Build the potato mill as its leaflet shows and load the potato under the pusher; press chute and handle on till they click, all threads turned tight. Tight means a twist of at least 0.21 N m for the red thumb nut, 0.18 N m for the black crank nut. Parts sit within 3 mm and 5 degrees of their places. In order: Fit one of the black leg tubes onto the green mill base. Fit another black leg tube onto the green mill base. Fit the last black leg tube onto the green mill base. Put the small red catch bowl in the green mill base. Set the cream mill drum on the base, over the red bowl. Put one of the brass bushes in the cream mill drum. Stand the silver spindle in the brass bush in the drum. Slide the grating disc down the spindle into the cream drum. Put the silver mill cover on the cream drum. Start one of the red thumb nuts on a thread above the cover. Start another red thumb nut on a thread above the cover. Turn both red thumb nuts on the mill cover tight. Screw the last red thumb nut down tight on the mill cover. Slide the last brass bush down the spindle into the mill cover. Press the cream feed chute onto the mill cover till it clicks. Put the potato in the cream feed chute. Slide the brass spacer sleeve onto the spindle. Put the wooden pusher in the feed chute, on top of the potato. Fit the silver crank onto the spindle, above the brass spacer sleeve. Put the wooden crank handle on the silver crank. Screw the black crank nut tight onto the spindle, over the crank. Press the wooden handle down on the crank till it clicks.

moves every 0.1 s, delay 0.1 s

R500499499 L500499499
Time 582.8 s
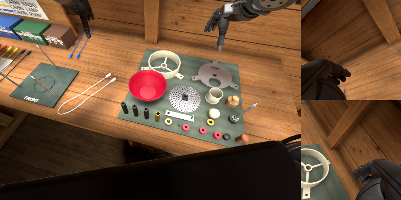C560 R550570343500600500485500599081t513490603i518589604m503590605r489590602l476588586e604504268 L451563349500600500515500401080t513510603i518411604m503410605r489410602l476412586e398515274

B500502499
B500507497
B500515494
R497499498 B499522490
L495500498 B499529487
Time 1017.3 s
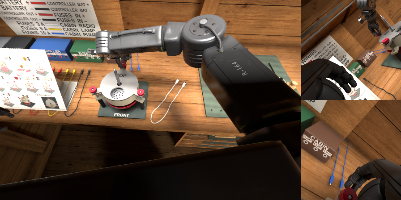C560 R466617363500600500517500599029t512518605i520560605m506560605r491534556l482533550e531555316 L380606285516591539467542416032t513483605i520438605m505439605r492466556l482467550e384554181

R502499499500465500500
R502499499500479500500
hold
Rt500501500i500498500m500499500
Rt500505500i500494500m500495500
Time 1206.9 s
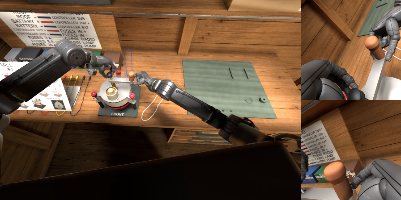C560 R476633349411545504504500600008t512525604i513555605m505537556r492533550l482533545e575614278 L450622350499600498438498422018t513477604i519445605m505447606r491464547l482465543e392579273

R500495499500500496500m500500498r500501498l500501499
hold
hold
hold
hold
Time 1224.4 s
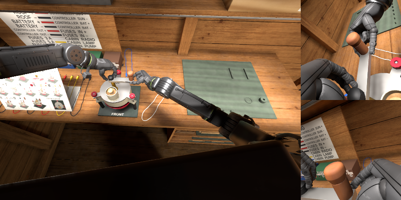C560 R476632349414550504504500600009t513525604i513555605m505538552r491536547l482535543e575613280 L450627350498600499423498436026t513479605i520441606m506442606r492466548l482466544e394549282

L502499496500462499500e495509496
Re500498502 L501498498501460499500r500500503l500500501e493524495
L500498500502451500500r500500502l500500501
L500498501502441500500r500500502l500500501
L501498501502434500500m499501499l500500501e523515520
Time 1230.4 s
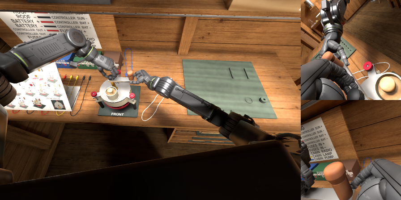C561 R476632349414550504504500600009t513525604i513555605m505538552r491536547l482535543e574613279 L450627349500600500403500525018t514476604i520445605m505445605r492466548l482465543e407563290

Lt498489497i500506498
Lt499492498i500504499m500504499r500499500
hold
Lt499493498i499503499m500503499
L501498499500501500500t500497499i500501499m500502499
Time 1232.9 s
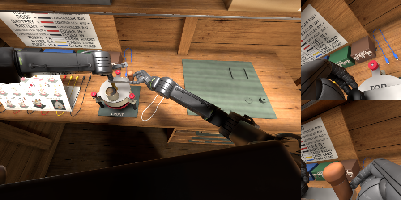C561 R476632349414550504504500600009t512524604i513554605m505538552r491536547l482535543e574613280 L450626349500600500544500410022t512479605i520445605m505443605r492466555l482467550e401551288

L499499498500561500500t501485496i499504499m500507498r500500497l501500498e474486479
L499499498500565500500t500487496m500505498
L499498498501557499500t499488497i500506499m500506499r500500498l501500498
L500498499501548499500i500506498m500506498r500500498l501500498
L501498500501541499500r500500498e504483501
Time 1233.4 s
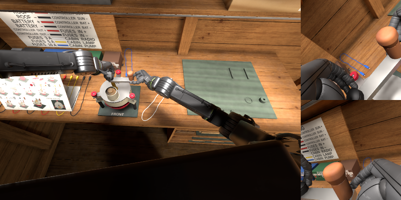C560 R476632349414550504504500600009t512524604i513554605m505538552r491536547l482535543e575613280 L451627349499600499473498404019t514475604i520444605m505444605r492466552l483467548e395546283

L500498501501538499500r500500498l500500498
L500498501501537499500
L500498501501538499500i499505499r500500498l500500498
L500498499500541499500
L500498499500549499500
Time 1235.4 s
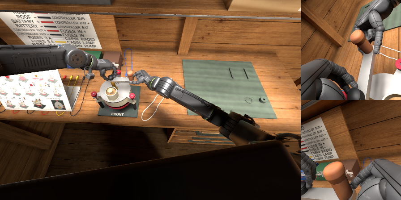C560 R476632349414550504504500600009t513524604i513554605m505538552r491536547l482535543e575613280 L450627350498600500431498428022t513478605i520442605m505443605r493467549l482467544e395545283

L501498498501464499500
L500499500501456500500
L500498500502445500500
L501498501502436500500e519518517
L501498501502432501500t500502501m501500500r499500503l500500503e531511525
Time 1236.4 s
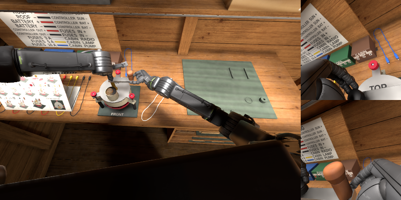C561 R476632349414550504504500600009t513524604i513554605m505538552r491536547l482535543e574613280 L450626349500600500540500408021t512477605i521444606m506442605r492467556l482467550e400551288

L499499498500565500500t501487496i499506498m499506498r500500497l501500498e475484479
L499499498500561500500i499507498
L500499499501551499500t500487496i499508498m500506498r500500498l501499498
L500499499501542499500r500500498e505475501
L500498500501537499500r500500498l500500498e508480504
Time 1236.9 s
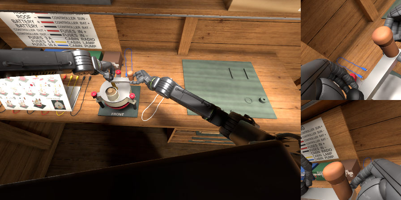C560 R476632349414550504504500600009t513524604i513554605m505538552r491536547l482535543e575613280 L451627349499600499461499408018t513475604i520445605m505444605r492466553l483467548e395544283

L500498501501536500500r500500498l500500498
L500498501501536500500
L500498500500537499500r500500498l500500498
L500498498500541499500
L500498498500550498500r500500498l500499498
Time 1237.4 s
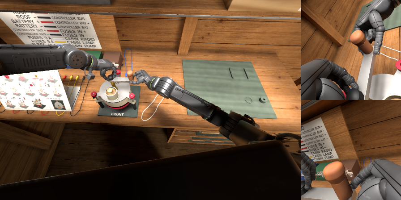C560 R476632349414550504504500600009t513524604i513554605m505538552r491536547l482535543e574613280 L450627350498600499424498435018t513475604i520445605m505444605r492466550l482467545e394548282

L501498498500560498500e524535518
L502498499500566498500
L502498499500564498500t499488497r500499499l500499499
L503498498500546499500
hold
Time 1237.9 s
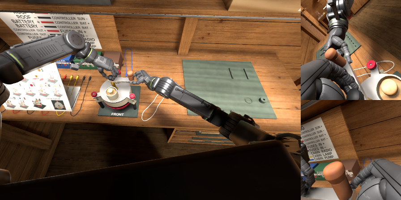C560 R476632349414550504504500600009t513524604i513554605m505538552r491536547l482535543e575613280 L450627350500600500402500519018t513476604i520445605m505444605r492466548l482465543e406563290

hold
L500498497t499487496r499499499
L500498498
hold
Lt499489497i499505499m501504499r500499500
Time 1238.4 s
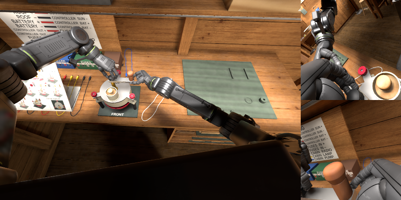C560 R476632349414550504504500600009t513524604i513554605m505538552r491536547l482535543e575613280 L450627349500600500405500532018t513476604i520446605m505444605r491465547l482465543e408564291

L501498499500501500500t500496499i500502499m500502499
L501498498500499500500t500501500i500499500m500499500r500501500
L500499498500482500500t500501500i500499500r500501500e486495492
L500499498500460501500t500501500i500498500m500498500
Rt503530487 L500499498500442501500m500498500
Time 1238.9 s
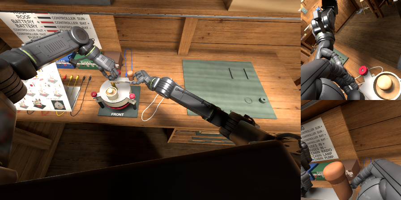C561 R476632349414550504504500600009t513524604i513554605m505538552r491536547l482535543e575613280 L450627349500600500404500528022t513479605i520445605m505443605r491465547l482465543e407563291

L500499498501434500500t500501500i500499500m500499500e462476474
L501498498501439499500m500501500
L502498498502447498500
L502498498502454498500
L502498498501459498500i500499500r500500501l500500501
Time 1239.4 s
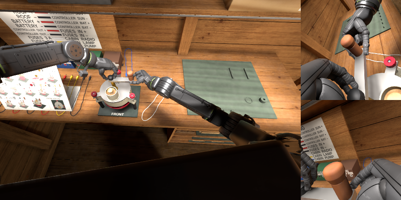C560 R476631349414550504504500600009t513524604i513554605m505538552r491536547l482535543e575613280 L450627350498600499415498448024t513479605i521443605m505443605r491465547l482465543e394552283

L501498497500463498500m500499500l500501503e513465507
L502498496500466499500r500501505l500501502e502493501
L501499497500466499500i499500500r500501504l501502503
L500499499501461500500l501501503
L499498501501450500500r500500502l501501502
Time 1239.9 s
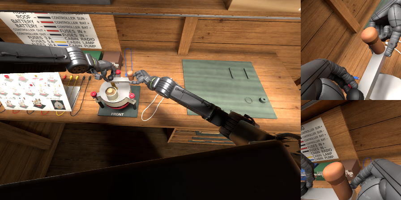C560 R476632349414550504504500600009t513524604i513554605m505538552r491536547l482535543e574613280 L450627349500600498459498409025t513480605i520442605m505442605r492466551l482467546e395544283

L500498501502439500500l500500501e513521513
L501498501502433501500r500500502l500500501e528515523
L502498500502440501500t500494500i500505500m501504500r500500503l500500503e533506525
L502498499502460501500
L501498499501490501500t500497500i500503500m500504500
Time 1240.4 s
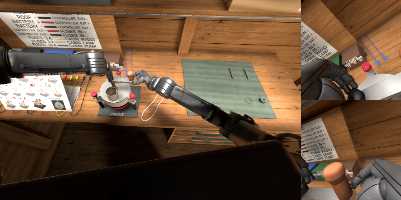C560 R476632349414550504504500600009t513524604i513554605m505538552r491536547l482535543e574613280 L450627349501600500539499408022t512478605i520444606m505443605r492466555l482467549e403550289

L500499498500523501500t501496498m500501499
L499499498499548501500t502490497i499505498m499503498r500500499l500500499e476492482
L499499497499563500500t502485496i499507498m500505498r500500497l501500498
L499499498500564499500t501485496i499507498m500506498
L500499499501555499500t500487496l501500498e487490488
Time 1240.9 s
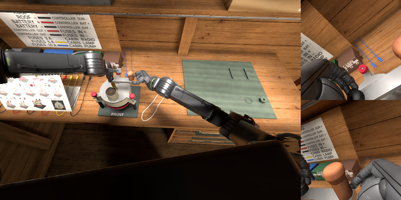C560 R476632349414550504504500600009t513524604i513554605m505538552r491536547l482535543e575613280 L451627349499600498505498400019t514476604i520445605m505444605r492466554l482467549e398548285

L501498499501546499500i499507498m500506498r500500498l500500498
L501498500501540499500r500500498e503488501
L500498501501537499500r500500498l500500498
L500498501501537499500
L500498500501539499500t499488496r500500498l500499498
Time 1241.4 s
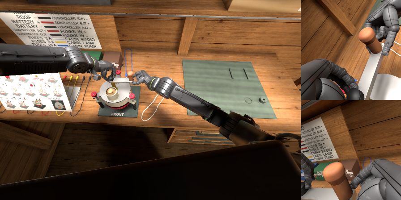C560 R476632349414550504504500600009t512524604i513554605m505538552r491536547l482535543e574613280 L450627349499600499440498420018t514476604i520445605m505444605r492466551l482467546e395544283

L500498498500542499500
L500498498500551499500
L501498498500560499500r500499498l500499498e525534519
L502498499500567498500
L502497498500565498500t499491498i500505499m500504499r500500499l500500499
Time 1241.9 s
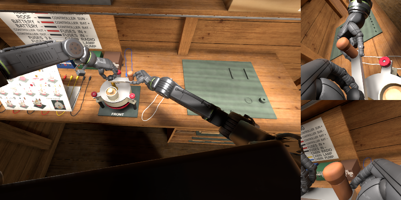C560 R476632349414550504504500600009t513524604i513554605m505538552r491536547l482535543e575613280 L450627350498600499402498483018t514476604i520445605m505444605r492466548l482466544e399561286

L502497498500547498500t500498500i500501500m500501500r500501501l500501501
L502498498500521499500t500501500i500499500m500499500l500500501
L501498497500486501500t500501500i499499500m500499500l500500501e491496496
L500499497500458501500t500501500i500498500m500498500
L499499498500440501500i500499500e460482474
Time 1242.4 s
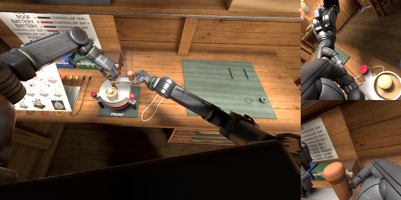C561 R476632349414550504504500600009t513524604i513554605m505538552r491536547l482535543e574613279 L450627349500600500403500526022t514478604i520444605m505443605r492467549l482466544e406564290

L499499498500435500500
L501498498501441499500
Re499499503 L502498498501449498500m500501500e490462492
L502498498501455499500e502456501
L502498497501459499500e507462504
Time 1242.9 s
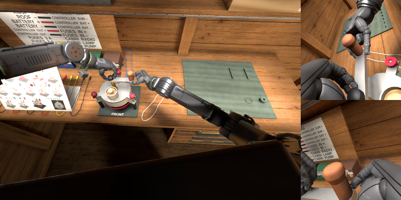C560 R476632349414550504504500600009t513524604i513554605m505538552r491536547l482535543e575613280 L450627350498600499416498446023t514478605i520443606m505442605r492467549l482466544e394553282

L502499497501462499500e503483501
L503499497501463499500e495509496
L501499499501461499500
L500498500501451500500
L500498501502441500500m500501499
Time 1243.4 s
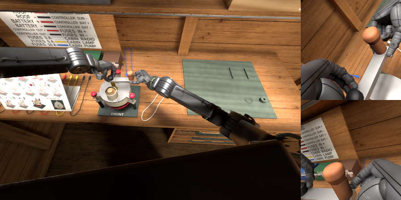C560 R476631349414550504504500600009t513524604i513554605m505538552r491536547l482535543e575613280 L450627349499600498464498407023t514478605i520443606m505443605r492467549l482466544e393549282

L501498501502434500500e523517520
Rt505530487 L501498500502435500500t498497500i500504500m500501500r500500507l501501506e532505526
L501498500502452501500t498495500i500506500m500499501
L501498499501475501500t499500500i500506500e520493515
L500498499500510501500t501495499i499502499m500501500r500499501l500500501
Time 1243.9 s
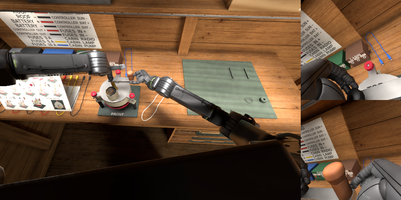C560 R476631349414550504504500600009t513524604i513554605m505538552r491536547l482535543e574613280 L450626349501600500543500410021t512478605i520445606m505442605r492467555l482467549e402552289

L499499498500539501500t503490497i499504498m500504498r500499498l500500498e483488487
L499499498500559501500t503486496i499505498m500506498r500500497
L499499497500565500500t501486496i499507498
L500498498500559500500r500500498l501500498
L500498499500550499500t500488497r500500498
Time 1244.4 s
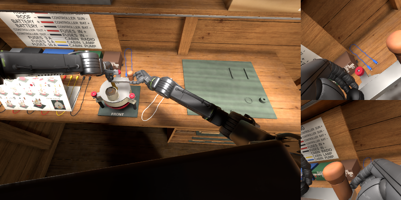C560 R476632349414550504504500600009t513524604i513554605m505538552r491536547l482535543e575613280 L451627349499600499493499400019t514476604i520445606m505444605r492466553l482467548e396548284

L500498499501542499500r500500498l501500498
L500498500501538499500r500500498l500500498e502493501
L500498501501537499500
L500498501501538499500r500500498l500500498
L500498499501540499500
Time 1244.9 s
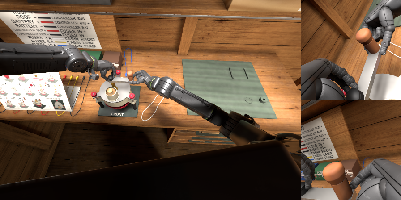C560 R476632349414550504504500600009t513524604i513554605m505538552r491536547l482535543e574613280 L450627349498600499431498428019t514476604i520445606m505444605r492467550l482467545e394548282

L500498498500547499500
L501498498500557499500r500499499l500499499e518536513
L502498499500565498500
L503498499500568498500
L503498498500554498500r499499499l500499499e544513528
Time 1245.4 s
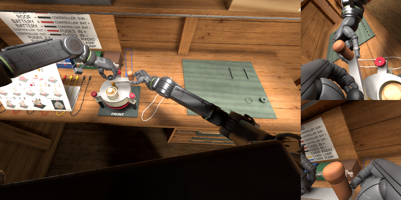C560 R476632349414550504504500600009t514524604i513554605m505538552r491536547l482535543e575613280 L450627350498600500400498495019t514476604i520445606m505444605r492466548l482466543e402562287

L503498497500532499500
hold
hold
hold
Lr500499499
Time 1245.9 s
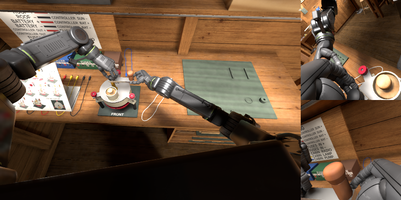C560 R476632349414550504504500600009t513524604i513554605m505538552r491536547l482535543e575613280 L450627349500600500405500532019t514476605i520445605m505444605r491465548l482465543e408563291

L501498499
L501498499500501500500t500494498i500503499m500502499
L501498498500502500500t500501500i500501500m500501500r500501501
L501498498500492501500i500499500m500499500
L500499498500473501500t500501500i500498500m500498500
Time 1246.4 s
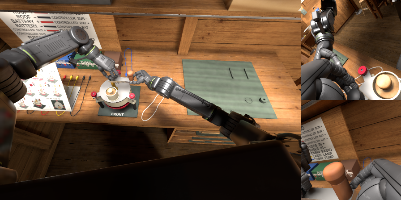C561 R476632349414550504504500600009t513524604i513554605m505538552r491536547l482535543e575613280 L450627349501600500406501533021t514478605i520445606m505444605r492465547l482465542e408563291

L500499499500455501500t500501500i500497500m500497500e466491478
L499499498500445500500m500498500
L500499498501441500500m500500499
L500499498501440499500i500499500m500501500r500500501l500500501e477466484
L502498498501444499500t499500500l500502502
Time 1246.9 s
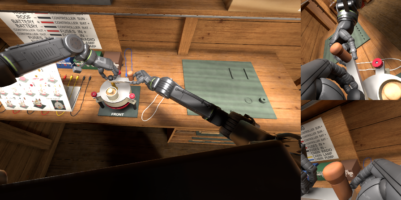C560 R476632349414550504504500600009t513524604i513554605m505538552r491536547l482535543e575613280 L450627350498600499405498467025t514480605i520442606m505442605r492465548l482465542e395556283

L502498498501451498500r500501505l500502504e504450502
L502498497501458498500l500501503e508462504
L502499496500460499500l500499504e501490500
L502499497500454499500r500500502l501500503
L500498499502453499500t499494500i500506500r500500503l501501503
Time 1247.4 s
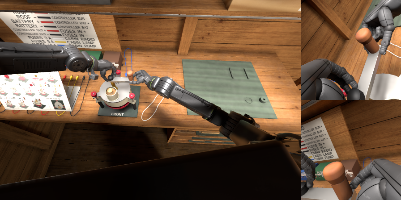C560 R476632349414550504504500600009t513524604i513554605m505538552r491536547l482535543e575613280 L450627349499600498442498419025t513480605i520442606m505442605r492466553l482467547e395543283

L499497502503465500500
L500497502503487500500t500494500i500506500l500500501
L500499500501516500500t500497499i499503499m500502500
L500499498500536500500t501492497i499505498m500504499r500499499l500500499e499489498
L499499498500544500500t501486496i498507498m500506498r500500497l500500498
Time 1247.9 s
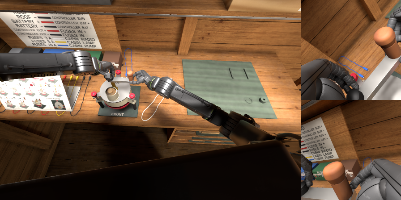C560 R476632349414550504504500600009t514524604i513554605m505538552r491536547l482535543e575613280 L451627349500600499473499404020t513477605i521445606m505442605r492467555l482467550e394549282

L499498500501544500500t501485496i499508498m500506498l501500498
L500498502501544499500t501487496l501500498
L500498502501549499500i499509497r500500498l501500498
L501498500500555498500r500500498e507543505
L501498498500559497500r500500498l500500498
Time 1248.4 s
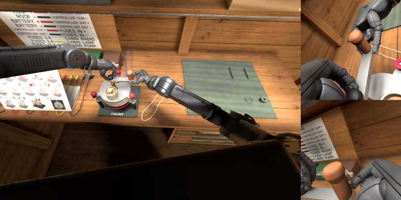C560 R476631349414550504504500600009t514524604i513554605m505538552r491536547l482535543e575613280 L450626350498600499421497439018t514475604i521445606m506443605r492467552l483467547e393551282

L502497498500560497500
L502498498500560497500t500487496r500500498l500500498
L503497498500554498500t500492498i499505499m500503499r500500499l500500499e544512529
Rt502531486 L503497498500537499500t500499500i500501500m500501500r500500501l500500501
L503497498500513499500t500501500i500499500m500499500
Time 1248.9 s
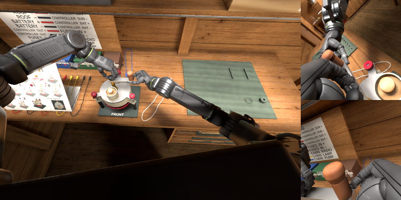C560 R476632349414550504504500600009t514524604i513554605m505538552r491536547l482535543e575613280 L450627349499600500403499523019t513476605i520445606m506443605r492467550l482467545e407563290

L502498498500483500500t500501500i500498500m500498500
L500498498500461500500t500501500i500498500m500497500
L499499498500447500500i500498500m500498500e463488475
L500498498500442499500m500501500
L501499498501440499500t500501500i500499500e475468482
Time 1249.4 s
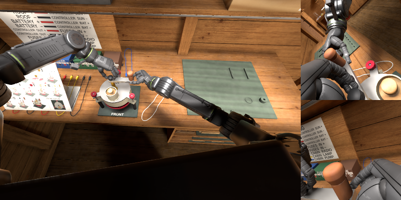C560 R476632349414550504504500600009t512524604i513554605m505538552r491536547l482535543e575613280 L450627350498600500401498488024t514478605i521442606m506440605r492467551l482467546e397560284

L502498498501443499500
L502498498501449498500r500500501l500500501
L502498497501456498500t499501500r500500502e506461503
L502498496500459498500l500500501e501488500
L502499497500454499500i499500500r500500502l500500501
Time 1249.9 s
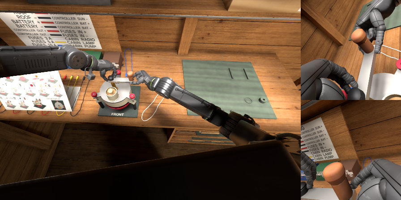C560 R476632349414550504504500600009t512524604i513554605m505538552r491536547l482535543e575613280 L450627350498600499432498427024t514479605i521442606m506442605r492467552l482467547e395546283

L501498500501452500500t499495500i499505500m500504500r500499503l500500503
Rt505530487 L500497502503463500500t500494500i500506500m500501500
L500497502503484500500t500494500i500506500
L501499500501514500500t501495499i500503499m500502499
L501499498500536500500t502491497i499505498m500505498r500500498l501500499
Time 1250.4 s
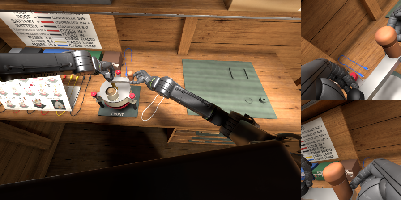C560 R476632349414550504504500600009t513524604i513554605m505538552r491536547l482535543e575613280 L450627349500600499477499403021t512477605i521445606m506443606r492466555l482467550e394549282

L500499499500544500500t502490497l501500498
L499498500501543499500t501489497i499506498r500500497
L499497502501542499500t501488496l501500498
L500498501501547499500t501487496i499507498m499505499r500500498l500500498
L501497499501554499500t500486496i499508498r500500498l500500498
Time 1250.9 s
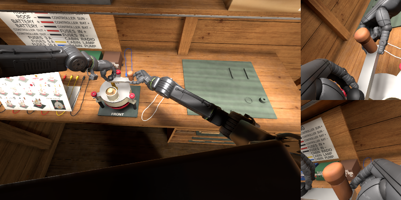C560 R476632349414550504504500600009t513524604i513554605m505538552r491536547l482535543e575613280 L450627349498600499427498432019t514476604i520444606m506444605r492466553l483467547e393551282

L501497498501559498500i498509497r499500498l500500498
L502497497500561498500r499500498e530529522
L502497498500561498500r500500498l500499498
L503497498499555498500r500499498
L503497497499537499500
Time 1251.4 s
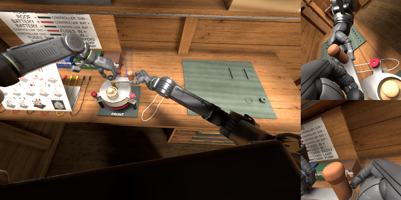C560 R476632349414550504504500600009t513524604i513554605m505538552r491536547l482535543e575613280 L450627350499600500400499508018t513475605i519444605m505445605r492466550l482467545e404563289

hold
L501497497500507500500r500499498l500499499
hold
hold
hold
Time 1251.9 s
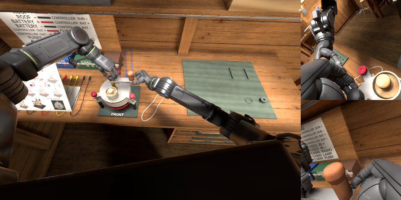C560 R476632349414550504504500600009t513524604i513554605m505538552r491536547l482535543e575613280 L450627349501600500405501532018t513476605i519444605m505445605r492465547l482465543e408564291

L501498498500501501500t499488496i500508498r500499500
L501498498500499501500t499494498i500503499m500502499
L501498498500483501500t500501500i500499500m500499500r500501500e487495493
L500498498500464500500r500501500
L500498498500449500500t501501500i499498500m500498500
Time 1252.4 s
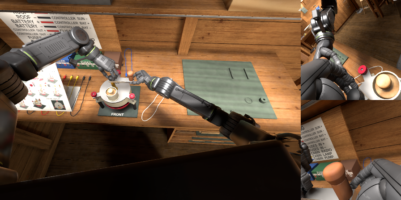C561 R476632349414550504504500600009t513524604i513554605m505538552r491536547l482535543e575613280 L450627349499600500403499523021t513478605i520444605m505444605r492465547l482465543e404563289

L500498497500443500500t501501500i500498500m500498500e464482475
L500498498501441500500i500498500
Re499499502 L501499498501441499500e483462488
L502499498502447498500t500501500i499500500
L502498497501453498500i500501500r500500503l500500502e505457503
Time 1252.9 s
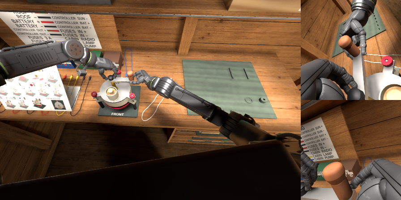C560 R476632349414550504504500600009t513524604i513554605m505538552r491536547l482535543e575613280 L450627350497600499412497452024t514479605i520441605m505442605r492465547l482465543e394555282

L503498496500458498500t499501500r500501503l500501503e502481501
L502499496500454498500r500501506l500502505e497507498
L501499499501450499500t499496500i500503500m501503500r500501506l501502505e496521498
L499497501503460500500t500494500i500505500m501501500
L500497502503479500500i500505500
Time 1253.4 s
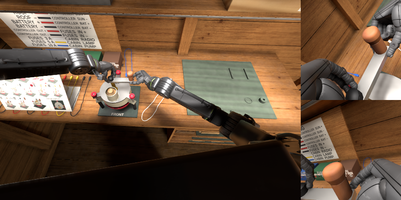C560 R476632349414550504504500600009t513524604i513554605m505538552r491536547l482535543e575613280 L450628349500600497462497408024t513479605i520442605m505441606r492466553l482467548e393549282

L501498500501509500500t500498499i500501499m500502499
L501500498500533500500t501493498i499503499m500505499r500500499e502485501
L500499499500544500500t501488496i499506498m500506498r500500497l500500498
L499498501501544500500t501486496i499507498m500506498e503493502
L499497502502543499500i499507498l501500498
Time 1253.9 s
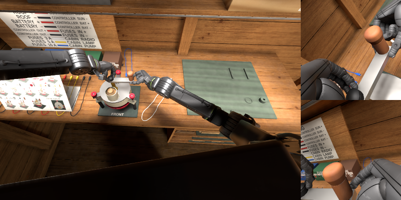C560 R476632349414550504504500600009t512524604i513554605m505538552r491536547l482535543e575613280 L450627349499600498452498413020t513476604i520444605m505444605r492466554l482468549e393547282

L500498502501547499500r500500498l501500498
L501497499500554499500r500500498
L501497498500559498500r500500498l500500498e517539512
L502497497500561497500
L502497497500561498500t500487496i500508498r500500498l500500498
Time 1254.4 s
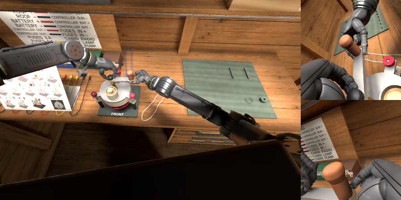C560 R476631349414550504504500600009t513524604i513554605m505538552r491536547l482535543e575613280 L450627350498600500404498473019t514476604i519444605m506444605r492466551l483467546e397560284

L503497497500556498500e544513529
L502497497499539499500
L502497497t499487496r499499498l500499499
hold
hold
